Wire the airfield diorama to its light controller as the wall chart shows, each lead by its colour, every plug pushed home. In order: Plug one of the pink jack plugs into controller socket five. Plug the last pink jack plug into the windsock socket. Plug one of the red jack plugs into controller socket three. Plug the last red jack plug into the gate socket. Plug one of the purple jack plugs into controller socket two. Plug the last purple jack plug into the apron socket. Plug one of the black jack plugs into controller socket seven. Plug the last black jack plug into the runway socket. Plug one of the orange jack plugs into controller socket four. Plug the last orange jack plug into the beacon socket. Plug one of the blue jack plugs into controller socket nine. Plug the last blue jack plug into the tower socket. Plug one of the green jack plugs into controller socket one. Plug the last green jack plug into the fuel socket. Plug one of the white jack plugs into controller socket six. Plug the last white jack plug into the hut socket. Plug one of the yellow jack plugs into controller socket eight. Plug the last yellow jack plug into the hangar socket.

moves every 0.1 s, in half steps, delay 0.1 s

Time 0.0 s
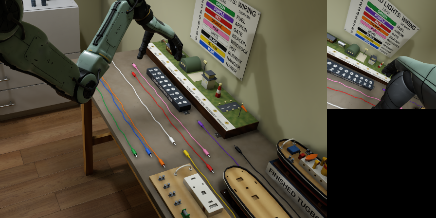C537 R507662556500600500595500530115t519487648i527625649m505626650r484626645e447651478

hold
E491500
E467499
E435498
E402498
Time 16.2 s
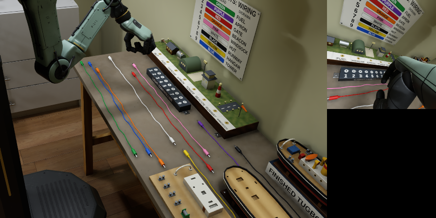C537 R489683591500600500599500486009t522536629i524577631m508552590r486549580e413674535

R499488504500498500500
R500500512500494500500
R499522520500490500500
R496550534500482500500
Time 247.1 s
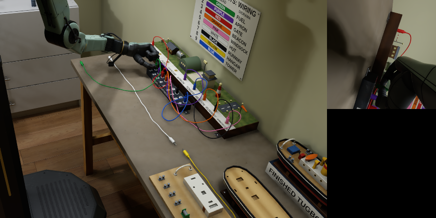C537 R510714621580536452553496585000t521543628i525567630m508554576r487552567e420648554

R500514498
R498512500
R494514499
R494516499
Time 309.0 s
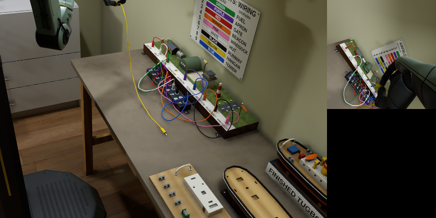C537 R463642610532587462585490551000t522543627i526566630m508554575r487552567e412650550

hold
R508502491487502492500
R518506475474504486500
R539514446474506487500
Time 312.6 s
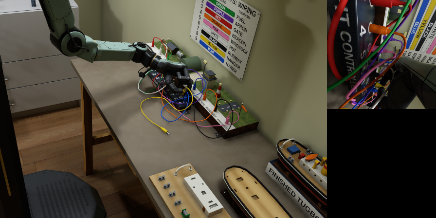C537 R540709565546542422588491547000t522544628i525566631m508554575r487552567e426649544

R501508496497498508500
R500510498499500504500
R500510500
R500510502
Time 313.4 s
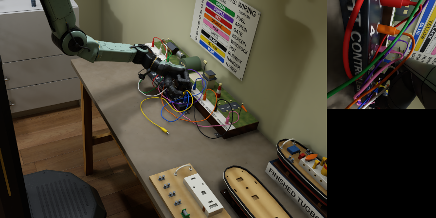C537 R540712565545543422588494548000t522544628i525567631m508554575r487552567e428649544

R491506503
R493506503502500502500
R495506505505500505500
R494506509505500505500
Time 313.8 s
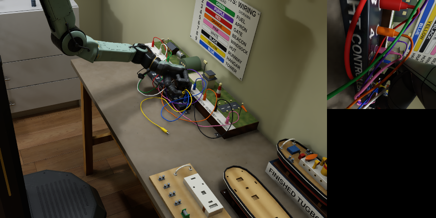C537 R539712566545545423588494547000t521544628i525567631m508554575r487552567e427649544

R494506511506498503500
R494506511506498503500
R492506511505500505500t504518490i504482489
R492506509505500505500
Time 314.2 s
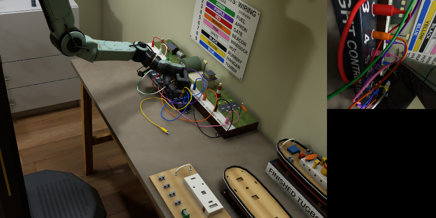C537 R539712567544549425588494548000t520544628i525567631m508554575r487552567e426649544

hold
hold
R496504501
hold
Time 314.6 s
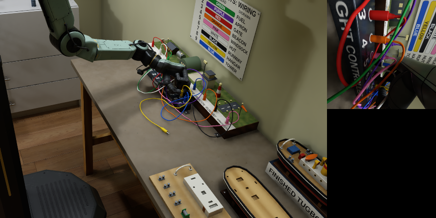C537 R538713568543551426588495547000t520544628i524567631m508555576r487552567e426649543

hold
hold
R498506502502500500500
R498508500508500503500
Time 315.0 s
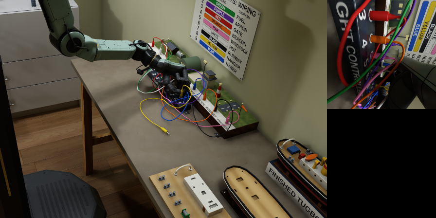C537 R538713568543551426588495547000t520544628i524567632m508555576r487552567e426649543

R496512499511498508500
R496512499513498508500
R494512499511500506500
R494512497
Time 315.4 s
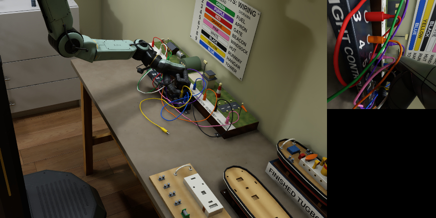C537 R538714569542558430588494548000t520544628i524567632m508555576r487552567e425650542

R497514493
R499514494
R499516494
R499516496
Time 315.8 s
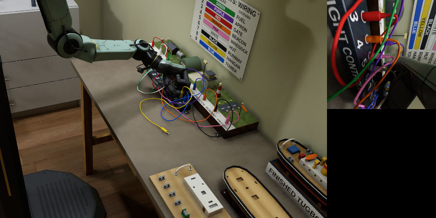C537 R538714568541560431588494547000t520544628i524567632m508555576r487552567e425650541

R498518500
R498518502
R496518499
R496514499
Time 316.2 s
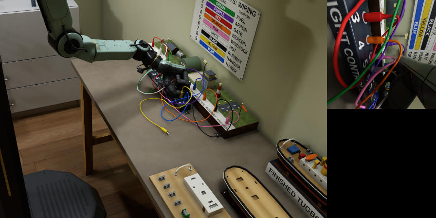C537 R538715569541560431588494547000t519544628i524567632m508555576r487552567e425650542

hold
hold
hold
R498506500t505517491m500499501r500499501
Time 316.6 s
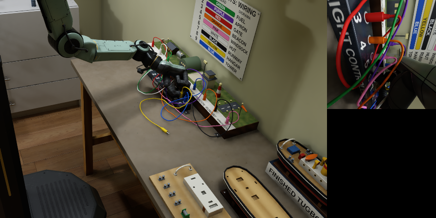C537 R538716569541560431588494547000t519544628i524567632m508555576r487552567e425650542

R496502499t504509495i502491493m500498505r500498504
R496496501t503497499i500503497m500498509r500499507
R493488507t503492501i499509499m500500507r500498510
R489478516502498502500t502490501i499510499m500500505r500498508
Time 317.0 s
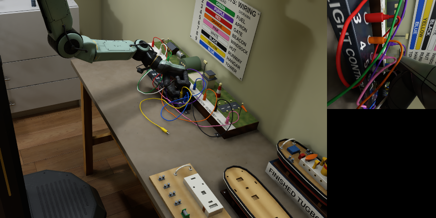C537 R538715569541560431588494547000t521543627i524569630m508552582r487550572e425650541

R486468522504500503500t501493501m500500503
R485450520511508506500t500498500i500503500m500499506r500499502
R484440513521518510500r500500501
R485450495527538511500i500499500
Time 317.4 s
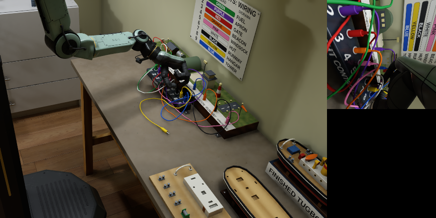C537 R534706573536566434590494544011t522535628i523578631m508552588r487548579e423650541

R486466475531558511500
R488482462529570509500
R489494454526576504500
R488500449524578500500
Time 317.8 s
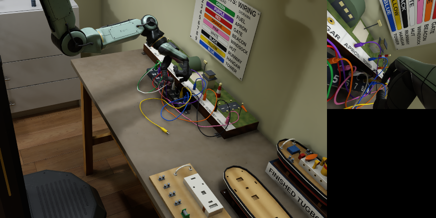C537 R529701568504582443600495500010t522536628i523578630m508552590r487548579e427649544

R489500445523578496500
R487500443521576493500
R487500443520576491500
R485502445518578487500
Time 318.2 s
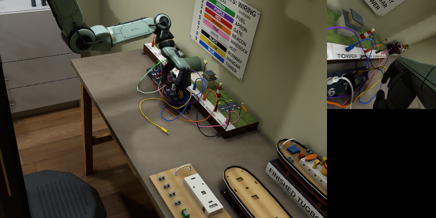C537 R525701557480591465583497444010t522536628i523577630m508552590r487548580e435647546

R485504445517578485500
R485504443513576482500
R485506443510576479500
R483512444508576477500
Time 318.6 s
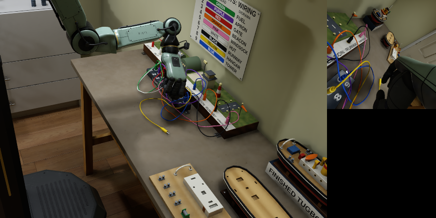C537 R522703545481598493530499405010t522536628i523577630m508552590r487548580e440646543

R483516444504576476500
R483520444500576478500
R484524449498574477500
R488526453495566481500
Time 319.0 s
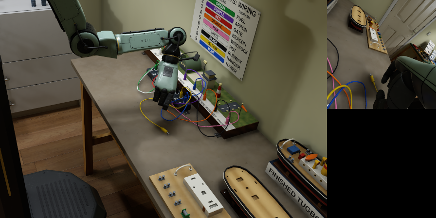C537 R519707533498600501473501404010t522536628i523577630m508552590r487548580e441646539

R488528460494556485500
R491528468494546489500
R494526475495536493500
R497518483496524497500
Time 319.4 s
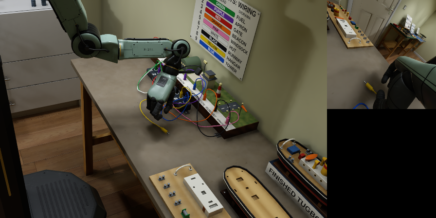C537 R517713526506600497442501419010t522536628i523577630m508552590r487548580e444645537

R498512489496516499500
R499506496498508500500
hold
hold
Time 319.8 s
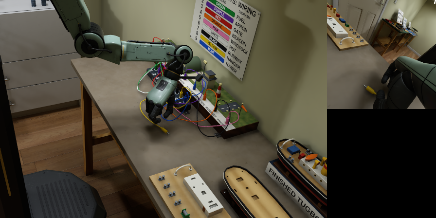C537 R517715524507600494434500425010t522536628i523577630m508552590r487548580e446644537

R505510497501504504500i500499500
R507524493503510509500t500502499i500497499m500500498r500500499
R512536492504512511500t500499500i500499500m500501500r500500501
R512540492504512511500t500502499i500497499m500500498r500500499
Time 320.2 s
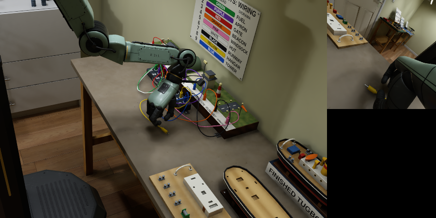C537 R518720523501600496429498429008t522536628i524576630m508552589r487548579e454641537

R505536493505508507500t500500501i500501501m500500501r500500501
R503530496504504503500
R500520500
R500510500
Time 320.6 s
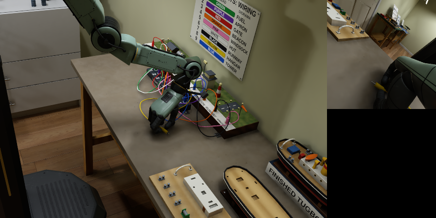C537 R518727522497600498427497432009t522537629i524576631m508552590r487548580e461637537

R500504500
hold
hold
Rt500503500i500497500
Rt500504500i500495500
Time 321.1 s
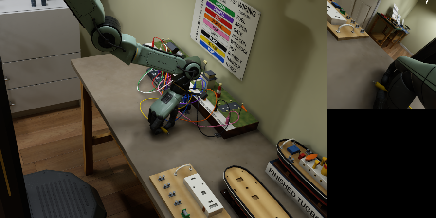C537 R518727522498600498427497432008t522537629i524576631m508552590r487548580e461637537

hold
Ri500495500
Ri500496500
Ri500496500
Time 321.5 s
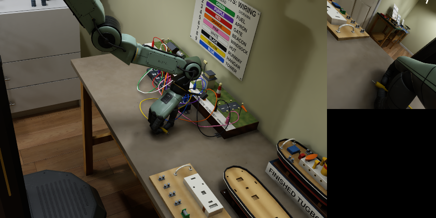C537 R518727522498600498427497432002t522541628i524571630m508552590r487548580e461637537

Rt500503500i500496500
Rt500499500i500501500
Rt501506497i501494497m500500498r500500498
Rt502513494i503488494m500499496r500500496
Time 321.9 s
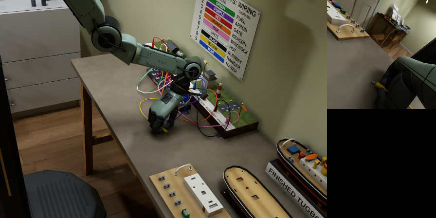C537 R518728522498600498427497432000t522541628i525568630m508552589r487548580e461637536

Rt502518491i503483491
Rt502517492m500500496r500500496
R500498500m500500496r500500497
R500494500m500500496r500500497
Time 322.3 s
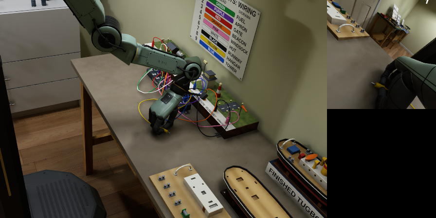C537 R518727522498600498427497432000t521544627i527567630m508552584r487549575e461637536

R500486500498498498500m500500496r500500497
R500476500497494495500m500500496r500501497
R501462504495488495500
R505444509497480495500i501484490m500500497r500501497
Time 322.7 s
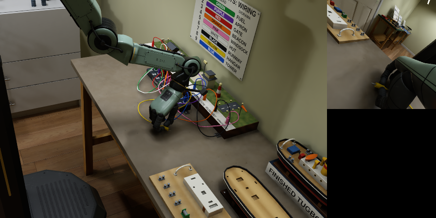C537 R519722522501600496430497429000t521544627i527567630m508552579r487549571e456640537

R512432516498466498500
R520424526500450500500m500501498r500501497
R523426534501438504500
R517432543502430511500
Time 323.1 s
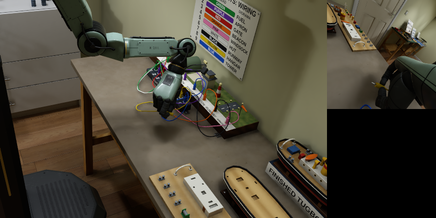C537 R522708526503600497454498411000t521544627i525567630m508552577r487550568e449643538

R510440548503428517500m500502499r500501499
R506448552500432522500
R505458554496434526500
R507466558494432525500
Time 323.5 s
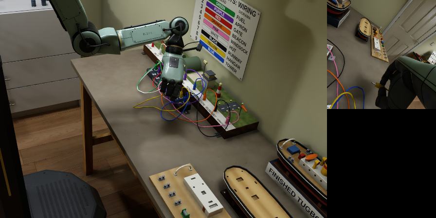C537 R523695537490599496506497400000t521544627i525567630m508554576r487551567e443645541

R506474560490432525500
R506478560488432522500
R506482560487432520500
R506486562483430517500
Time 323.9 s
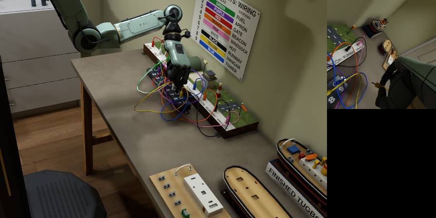C537 R525688551477594475562494422000t521544627i525567630m508554576r487551567e440645546

R508490562484430513500
R508492564482430511500
R508494564480430509500
R508496564481430505500
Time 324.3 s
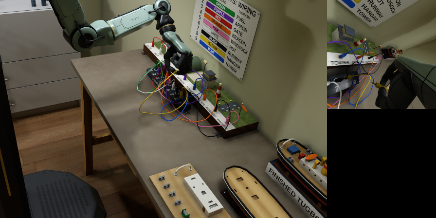C537 R527686563486588454591493460000t521544627i525567630m508554576r487551567e436646548

R508498564479430503500
R508500564480428499500
R508500564483428495500
R506502564483428493500
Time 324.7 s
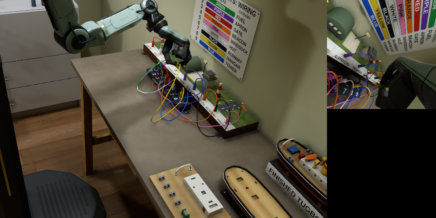C537 R530685577515578440599493515000t521544627i525567630m508554576r487551567e429648547

R508502564483428491500
R508504564484428489500
R506506560488430488500
R507508558490432486500
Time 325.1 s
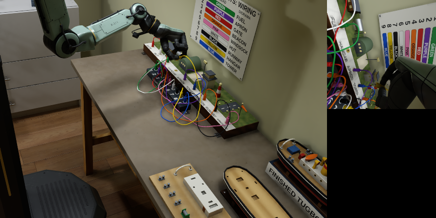C537 R533685592552567447575493565000t521544627i525567630m508554576r487551567e421650541

R508506552494440485500
R505506541498452488500
R503508533499460492500
R505508529499464492500
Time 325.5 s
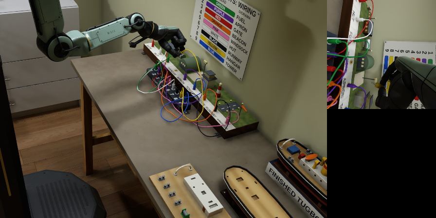C537 R535685604576558471541492591000t521544627i525567630m508554576r487551567e417651536

R506508527499468492500
R503510521501472494500
R503510519501476494500
R503510517501480494500
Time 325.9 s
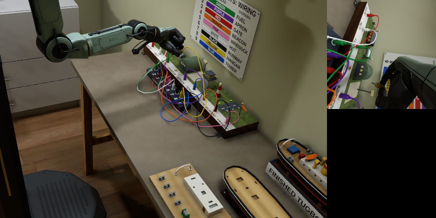C537 R536687611584553488519491598000t521544627i525567630m508554576r487551567e417651535

R503508517501480496500
R501510516501480496500
R503508519501480494500
R503514519501480494500
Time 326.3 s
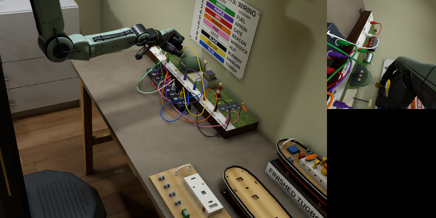C537 R537689616587549503502491600000t521544627i525567630m508554576r487551567e418651536

R503522517501482496500
R502532514501484496500t502515492
R502534514501484496500
R502536512501484496500
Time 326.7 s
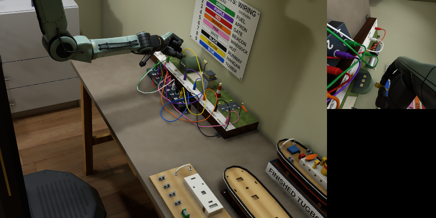C537 R538694619588547513490490599000t521544627i525567630m508554576r487551567e421651537

R501544508501490496500
R499548504500496498500
R500538502
R500524500t504517492i503483490
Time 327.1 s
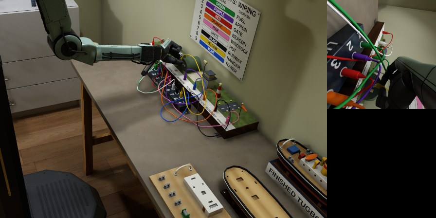C537 R538704621588545519484490598000t520544627i525567630m508554576r487551567e425650539

R498512498
hold
hold
hold
R500502502
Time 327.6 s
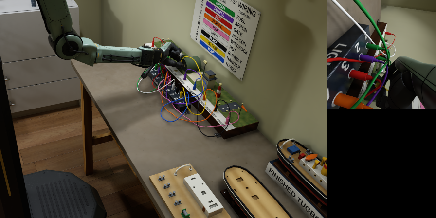C537 R538706621587545519484490598000t521544628i525567631m508554576r487551567e426650539

R502506502506500503500
R502508500509500506500
R502510500508500503500
R500510500
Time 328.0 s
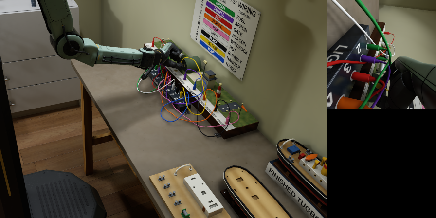C537 R538708621586546521484486598000t521544628i525567631m508554576r487551567e427650539

R500508500
R500508500
R498508500
R496506499
